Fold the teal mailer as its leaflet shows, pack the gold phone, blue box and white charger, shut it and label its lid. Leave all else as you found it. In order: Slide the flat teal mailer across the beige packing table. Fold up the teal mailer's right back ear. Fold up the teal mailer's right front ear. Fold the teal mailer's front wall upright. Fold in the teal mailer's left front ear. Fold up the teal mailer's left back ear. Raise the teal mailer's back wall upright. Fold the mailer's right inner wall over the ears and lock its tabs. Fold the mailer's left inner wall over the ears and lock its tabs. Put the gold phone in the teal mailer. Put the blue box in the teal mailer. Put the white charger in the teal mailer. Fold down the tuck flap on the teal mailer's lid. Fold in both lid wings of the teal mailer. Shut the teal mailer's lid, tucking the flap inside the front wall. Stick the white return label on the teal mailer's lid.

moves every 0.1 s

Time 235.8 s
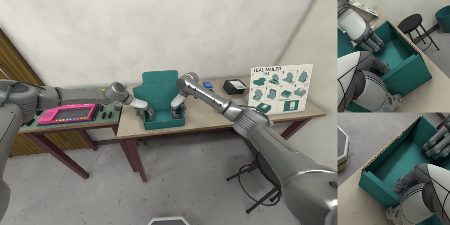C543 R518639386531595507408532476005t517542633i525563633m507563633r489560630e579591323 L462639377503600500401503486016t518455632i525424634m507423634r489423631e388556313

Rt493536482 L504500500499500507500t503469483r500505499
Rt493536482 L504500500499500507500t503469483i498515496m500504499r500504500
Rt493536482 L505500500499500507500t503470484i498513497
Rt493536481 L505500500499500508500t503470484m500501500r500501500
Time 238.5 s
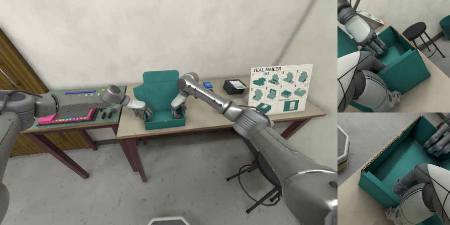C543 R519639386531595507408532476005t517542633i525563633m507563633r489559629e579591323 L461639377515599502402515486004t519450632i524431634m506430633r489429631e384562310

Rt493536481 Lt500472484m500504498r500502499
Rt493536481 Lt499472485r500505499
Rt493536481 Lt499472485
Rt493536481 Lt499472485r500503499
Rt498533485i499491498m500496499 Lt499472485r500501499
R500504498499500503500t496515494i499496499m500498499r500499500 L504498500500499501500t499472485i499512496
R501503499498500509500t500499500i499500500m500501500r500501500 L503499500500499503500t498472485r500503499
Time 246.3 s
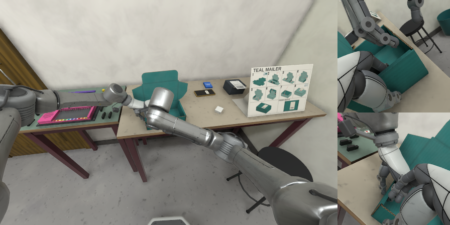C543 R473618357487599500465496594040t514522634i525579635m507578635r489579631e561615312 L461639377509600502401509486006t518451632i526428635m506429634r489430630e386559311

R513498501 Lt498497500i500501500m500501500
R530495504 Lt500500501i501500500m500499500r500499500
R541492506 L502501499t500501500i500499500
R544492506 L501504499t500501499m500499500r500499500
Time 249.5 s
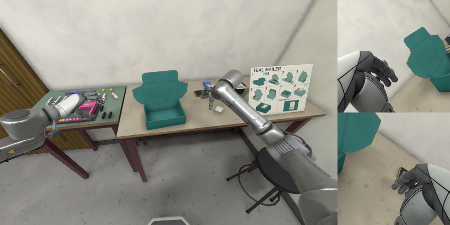C543 R557620395494600500486499599088t510499634i525603636m506603635r489604631e608605302 L412599355530578555462563432060t512487634i525411635m507411635r489411632e344568237

L490497495
L498499499
L500499500500499500500
hold
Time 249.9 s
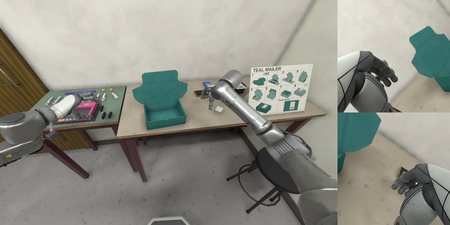C543 R557621395494600500486499599088t510499634i525603636m506603635r489604631e608605302 L410598354529577557465564432060t512487634i525411635m507411635r489411632e344571233

L501499498
hold
hold
B501499501
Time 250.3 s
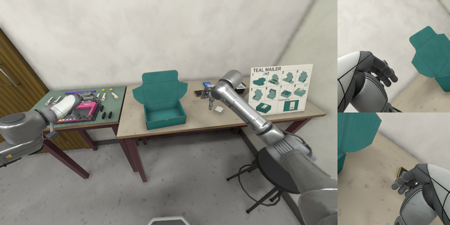C543 R557620395494600500486499599088t510499634i525603636m506603635r489604631e608605302 L411598354529577557465564432060t512487634i525411635m507411635r489411632e344571233

B507494504
B518485511
B530476519
L504500504 B539469524
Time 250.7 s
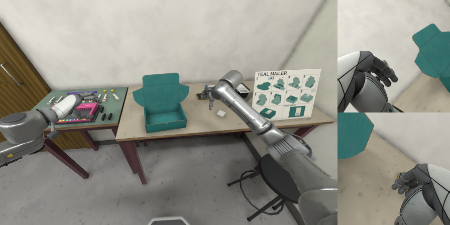C543 R557620396495600500486499599088t510499634i525603636m506603635r489604631e608605300 L411598355530576557465565432060t512487634i525411635m507411635r489411632e344572234

B543465526
B544464527
B542467526
B536472523
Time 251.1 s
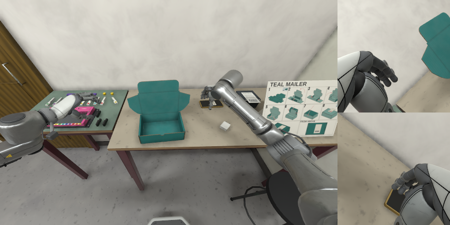C543 R556621395494600500486499599088t510499634i525603636m506603635r489604631e607605298 L410598354529577557465564432060t512487634i525411635m507411635r489411632e342571232

B526480517
B514489509
hold
hold
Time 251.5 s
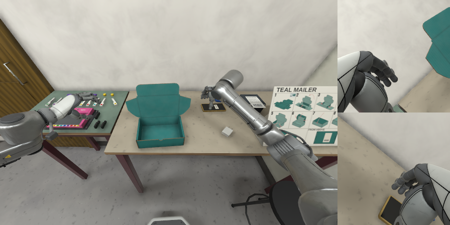C543 R556620394494600500486499599088t510499634i525603636m506603635r489604631e608605301 L410598353529577557465564432060t512487634i525411635m507411635r489411632e344571232

hold
hold
hold
hold
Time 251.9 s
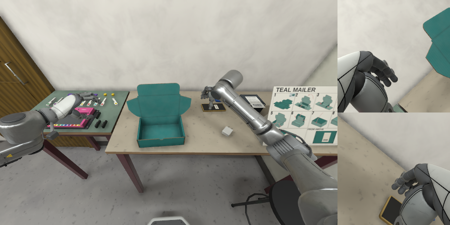C543 R557621395494600500486499599088t510499634i525603636m506603635r489604631e608605302 L411598354530577557465564432060t512487634i525411635m507411635r489411632e344572233

hold
hold
hold
hold
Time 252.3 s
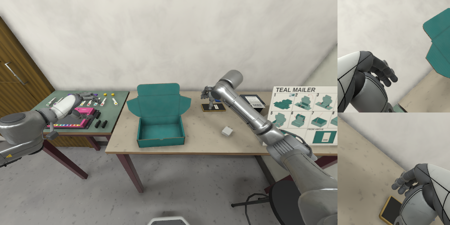C543 R557620395494600500486499599088t510499634i525603636m506603635r489604631e608605302 L411598354529577557465564432060t512487634i525411635m507411635r489411632e344571233

Re506492502
Re518477502
R501498499e524466503
Re524461503
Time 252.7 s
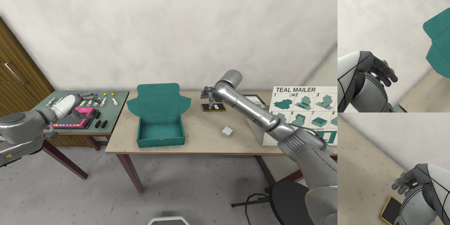C543 R556620395495600500486499599088t510499634i525603636m506603635r489604631e615597302 L411598354529577557465564432060t512487634i525411635m507411635r489411632e344571233

Re521461503
Re517461503
Re513461504
Re509469503
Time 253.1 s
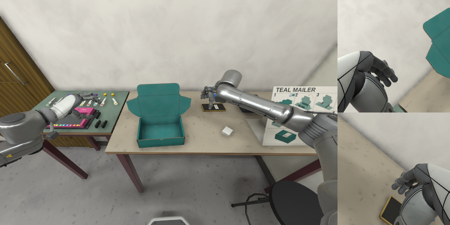C543 R556620395495600500486499599088t510499634i525603636m506603635r489604631e622579304 L411598354529577557465564432060t512487634i525411635m507411635r489411632e344571233

R502499499
hold
hold
hold
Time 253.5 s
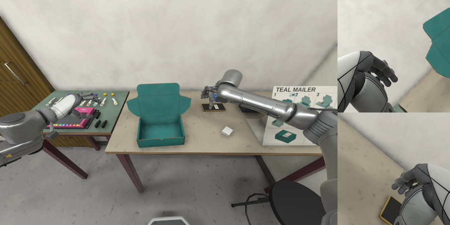C543 R557620395494600500486499599088t510499634i525603636m506603635r489604631e624576304 L411598354529577557465564432060t512487634i525411635m507411635r489411632e344571233

R519502511500502499500
R538506524500505498500
R545508529500506498500
R542507527500505499500
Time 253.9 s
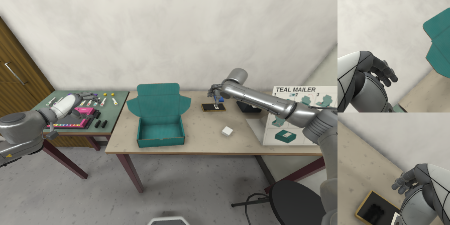C543 R572623405497600499493500600088t510499634i525603636m506603635r489604631e623575304 L410598354529577557465564432060t512487634i525411635m507411635r489411632e344571233

R526503516500503499500
R509500505
hold
hold
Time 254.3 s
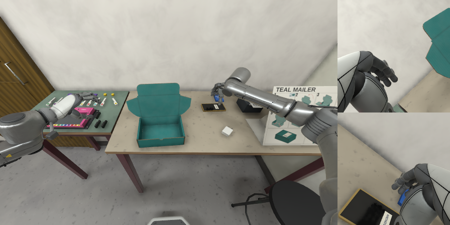C543 R576624408497600499494501600088t510499634i525604636m506603635r489604631e623575305 L411598354529577557465564432060t512487634i525411635m507411635r489411632e344571233

hold
hold
R500521499t500501500i500499500e496509501
R499540499501501500500e493519500
R499540499
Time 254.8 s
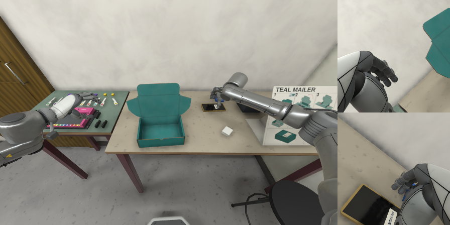C543 R576633408497600500495500600087t510499634i525603636m506603635r489604631e622579305 L411598354529577557465564432060t512487634i525411635m507411635r489411632e344571233

R500528499
R501514498
hold
R500500499
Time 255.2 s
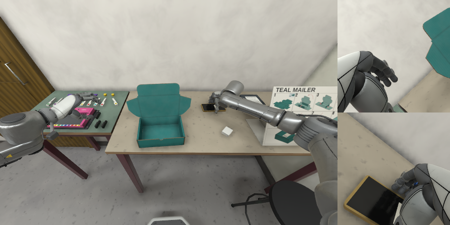C543 R576640408498600500495500600087t510500634i525603636m506603635r489604631e621583304 L411598354529577557465564432060t512487634i525411635m507411635r489411632e344572233

hold
Rt500501500i500499500m500498501r500498500
Rt501504500i500496500m500495501r500495500
Rt501504500i500496500m500494500r500495500
Rt501504500i500496500r500495500
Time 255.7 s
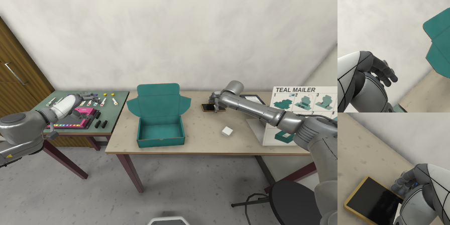C543 R575640409498600501495499600080t511503634i525599636m506600635r489599631e620583304 L411598354529577557465564432060t512487634i525411635m507411635r489411632e344572233

Rt501504500i500495500m500495500r500495500
Rt501504500m500495500r500495500
Rt500499500i500495500r500495500
Ri500501500m500495500r499500500
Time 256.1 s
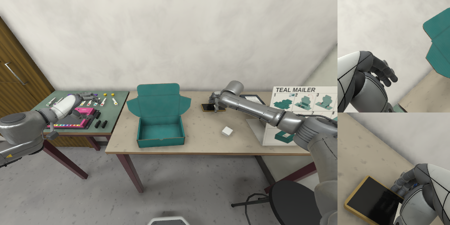C543 R575640409498600501495499600074t511505634i525595635m506596635r489594631e620583304 L411598354529577557465564432060t512487634i525411635m507411635r489411632e344572233

Rt500499500i500501500m500495500
Rm500495501r500501500
Rt500505500i500498500m500499500r500499500
Rt501514500i499492500m500497500r500498500
Rt501523499i499488500m500495499r500497500
Rt501524499i499488500m500492500r500496500
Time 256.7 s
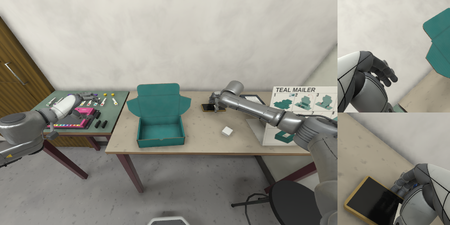C543 R575640409498600501495499600071t511506634i525594636m506594635r488594631e620583304 L411598354529577557465564432060t512487634i525411635m507411635r489411632e344572233

R501499499t501525498i499486499m500490499
R502491500t501524498
R502481500t501524498
R494468491t501525498r500496500
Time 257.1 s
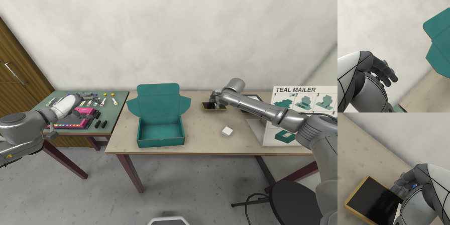C543 R575635408497600500495500600071t511506634i525593635m506593635r488593631e621582304 L410598354529577557465564432060t512487634i525411635m507411635r489411632e344572232

R485461479t501525498
R475470466t501525498
R469485457t501525498
R466493455499499500500t501525498e507502492
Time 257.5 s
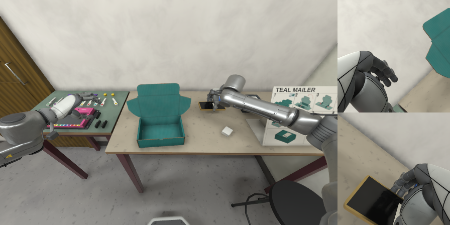C543 R564625393498600501495499600071t511506634i525593635m506593635r488593631e626578301 L411598354530577557465564432060t512487634i525411635m507411635r489411632e344572233

R467492456t500525498e504500496
R467492455t500525498e501502498
R466492455t500525498e500504499
R466492454499499500500t500525498e497505502
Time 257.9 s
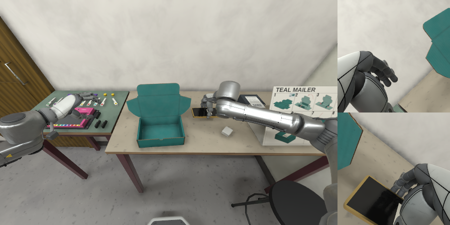C543 R550622375498600501495499600071t511506634i525593635m506593635r488593631e627579299 L411598354529577557465564432060t512487634i525411635m507411635r489411632e344571233

R466492455t500525498e494506505
R464492457t500525498e488509510
R461492460499499501500t500525498e481510515
R456493466t500525498e472512522
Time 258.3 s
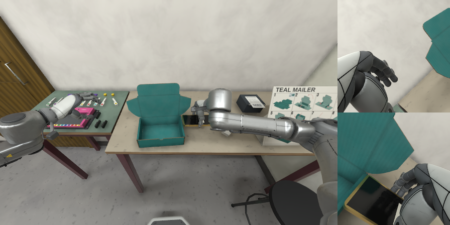C543 R534619357497600500494499600071t511506634i525593635m506593635r488593631e623583302 L411598354529577557465564432060t512487634i525411635m507411635r489411632e344572233

R451494472500499500500t500525498e462513528
R447496480t500525498e454513531
R446497488t500525498e448510531
R445497494499499500500t500525498e446508528
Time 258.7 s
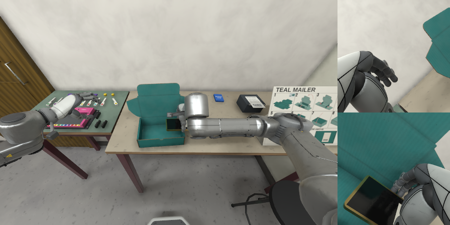C543 R511618350498600501493499600071t511506634i525593635m506593635r488593631e604588315 L411598354529577557465564432060t512487634i525411635m507411635r489411632e344571233

R445497497t500525498e445505525
R446497497t499525498e445503521
R450497496t499525498i500487500e449502516
R469497497501499501500t499525498e469500509
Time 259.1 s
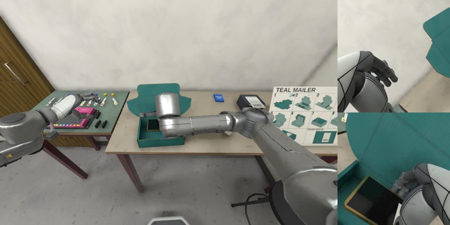C543 R489618349498600500492500600071t511506634i525593636m506593635r488593631e581590324 L411599354529577557465564432060t512487634i525411635m507411635r489411632e345571233

Rt499525498
R502499499t499525498i499487499
Rt499525498
Rt499525498
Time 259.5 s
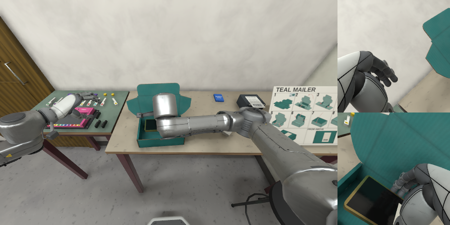C543 R488618349497600500492499600071t511506634i525593636m506593635r488593631e578590325 L411598354529577557465564432060t512487634i525411635m507411635r489411632e344571233

Rt499525498
R500509499t499525498
R501528500t499525498
R501541500t499525498
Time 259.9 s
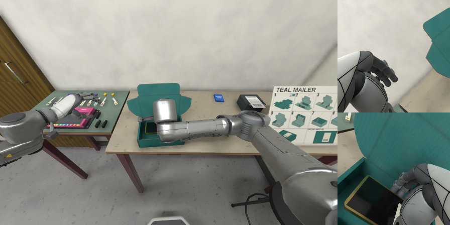C543 R488626349497600500492500600071t511506634i525593635m506593635r488593631e579593323 L411598354530577557465564432060t512487634i525411635m507411635r489411632e345571233

R501543499t499525498e502520489
R500534499t499525498e501514492
R500520499t499525498
R501509498t499525498
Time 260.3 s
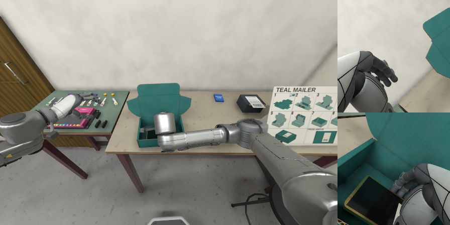C543 R487639349497600500492499600071t511506634i525593635m506593635r488593631e580600319 L411598354529577557465564432060t512487634i525411635m507411635r489411632e345571233

R502502499t499525498
R502500499t499525498
Rt499525498
Rt499525498
R501500499t499513500i500494500m500495500r500498500
R501501499500501500500t500501500i500500501m500499500r500500501
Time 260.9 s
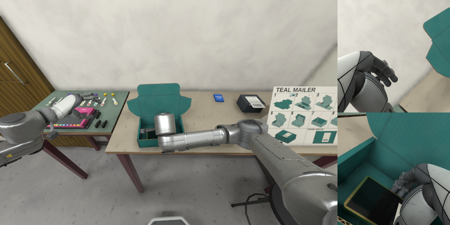C543 R488639349497600501492499600071t511505634i525593636m506593635r488593631e580600319 L411598354529577557465564432060t512487634i525411635m507411635r489411632e345571233

Rt500499500i500501500m500501500r500501500
R501502499r500501500
R501489499t500500501i500501499m500501500r500501500
R501465499t500499500i500501500m500502500r500501500
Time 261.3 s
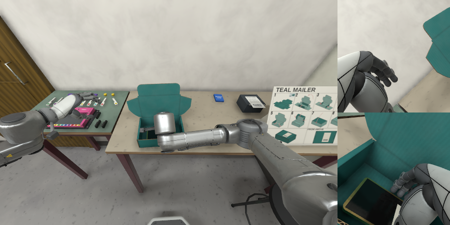C543 R488636349497600501493499600074t511504634i525594635m506594635r488594632e579600319 L411598354529577557465564432060t512487634i525411635m507411635r489411632e345571233

R504450499t499496500i500506500m500506500r500505500e499474513
R511450498501499500500t499494499i500508500m500509500r500509500
R525465496503499500500t499496500m500507500
R543486493505499501500m500503500
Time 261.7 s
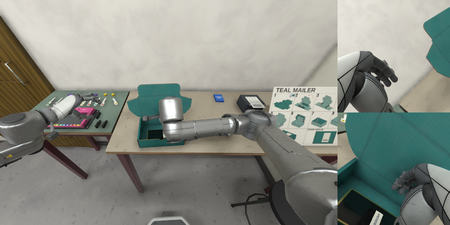C543 R495619348497600504492496600088t510498634i525602635m506603635r488603632e584591323 L411599354530576557465564432060t512487634i525411635m507411635r489411632e345572233

R555500493506499501500e557500478
R558505496506499501500t500501500e560498472
R555504505504499500500e556492471
R551502518502500500500e550487472
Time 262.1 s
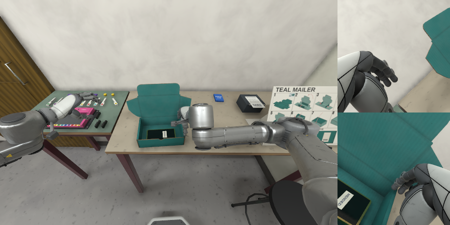C543 R518620350496599511490488599087t510499634i525602635m506603635r488603632e608590311 L411598354530577557465564432060t512487634i525411635m507411635r489411632e344571233

R547501529501502500500e541483476
R543500536500502500500
R539499540499502500500
R537498542498503500500i499501500
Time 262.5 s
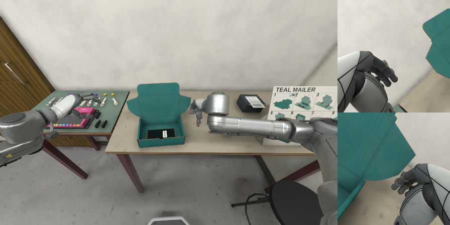C543 R536620366496599510493490599087t510499634i525602635m506603635r488603632e623582303 L410598354530577557465564432060t512487634i525411635m507411635r489411632e344571233

R536498543498503500500
R536497543499502500500
R536498542499502500500e504487500
R536498542499503500500e501487503
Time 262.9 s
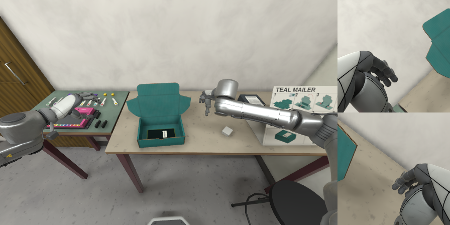C543 R552620385496600507496493600088t510499634i524603635m506603635r488603632e626576301 L411598354529577557465564432060t512487634i525411635m507411635r489411632e344572233

R535498542499503500500
R535498542499503500500
R535499542499503499500
R535498542499502499500
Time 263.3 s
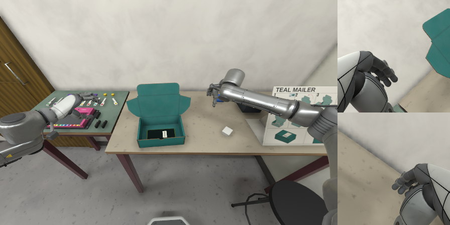C543 R567619404497600504500496600088t510499634i524603635m506603635r488603632e625572304 L411598354529577557465564432060t512487634i525411635m507411635r489411632e344572233

R535499542499502500500
R535499542499503500500
R535498542499503499500
R535498542499502499500
